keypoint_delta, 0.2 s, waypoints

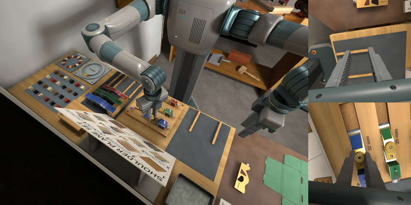R 8 590 339, 0 100 1, 81 0 58, 21. L 363 480 224, 0 100 0, -53 0 -85, 40. Base. Camera 649, 3 81 58, 100 -3 0

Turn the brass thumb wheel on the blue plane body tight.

R502500499513500524486500475 L500500500500500499500500499 B500500500
